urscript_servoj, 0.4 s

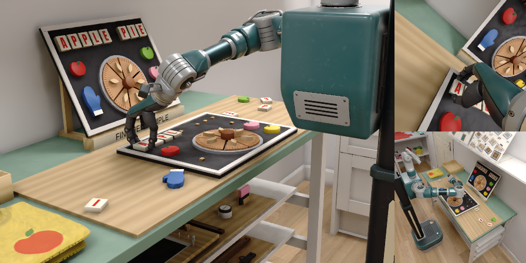R joints 86 30 -102 107 -137 74 -91, 558 -2 38, 3 -1 -100, 100 0 3, 37, tips 16 20 124, 24 72 125, 6 72 125, -10 43 56, -22 42 51. Torso joints 627. Base. Camera -315 965 480, 56 -77 -30, -81 -58 -2
servoj([1.5039, 0.5168, -1.7811, 1.8677, -2.3939, 1.2843, -1.5945])
rq_move(158)
set_thumb([0.016, 0.020, 0.124])
set_index([0.024, 0.072, 0.125])
set_middle([0.006, 0.072, 0.125])
set_ring([-0.010, 0.043, 0.056])
set_little([-0.022, 0.042, 0.051])
set_torso([0.627])
set_base([0.000, 0.000, 0.0000])

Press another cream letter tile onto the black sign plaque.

servoj([1.4961, 0.5147, -1.7852, 1.8622, -2.4028, 1.2790, -1.5914])
rq_move(196)
set_thumb([0.016, 0.035, 0.121])
set_index([0.023, 0.064, 0.124])
set_middle([0.006, 0.065, 0.123])
set_little([-0.021, 0.041, 0.052])
set_base([0.000, 0.000, -0.0001])
